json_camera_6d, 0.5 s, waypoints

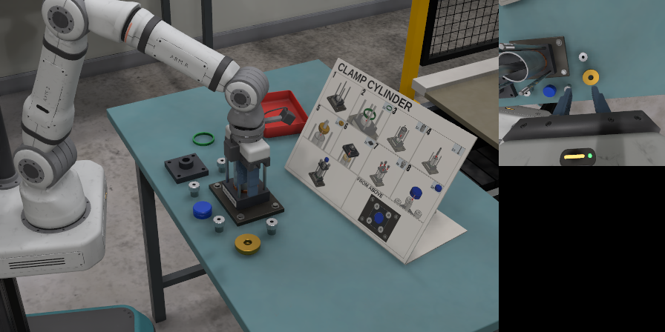R -4 38 1463, 0 82 57, 45 51 -73, 38. Camera 1027, 0 -81 -58
{"arm": {"position": [-0.004, 0.038, 1.463], "rotation": [0.893, -0.259, 0.367, 0.449, 0.513, -0.731], "gripper": 0.038}}

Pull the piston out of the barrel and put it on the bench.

{"arm": {"position": [-0.007, -0.120, 1.494], "rotation": [0.897, -0.251, 0.364, 0.441, 0.525, -0.728], "gripper": 0.038}}
